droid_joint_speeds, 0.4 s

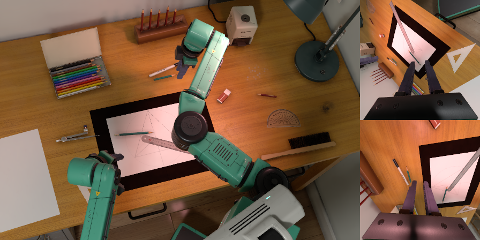R joints 91 0 89 83 95 96 66, 462 -478 137, 9 10 -99, -53 85 3, 18. L joints 92 19 -82 89 107 -72 62, 470 -99 188, -10 -50 -86, 9 86 -51, 26. Torso joints 677. Camera 239 262 1581, 9 -38 -92, -87 -48 11

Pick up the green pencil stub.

[-0.23, 0.67, 0.28, -1.19, 0.20, -0.28, -0.10, 0.77, -0.34, -0.15, 0.19, -0.36, 0.24, 0.33, -0.61, 0.67, -0.003]
